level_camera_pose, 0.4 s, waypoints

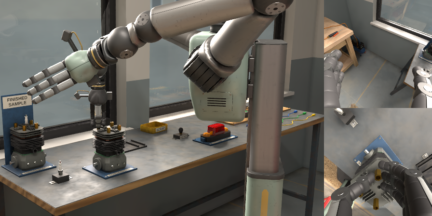R -257 459 1753, -1 100 0, -15 0 99, 9, tips 0 -14 144, 23 10 145, 0 13 146, -23 10 145. L -287 192 1106, -84 50 22, 25 0 97, 126, tips 0 76 145, 23 -74 147, 0 -74 147, -23 -74 147. Base. Camera 661, 0 22 98, 100 -1 0
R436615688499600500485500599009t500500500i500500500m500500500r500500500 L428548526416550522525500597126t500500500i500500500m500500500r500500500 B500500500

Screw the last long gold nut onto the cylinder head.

R436615688499600500569501573000t500508497m500495499r500499500 L428548527
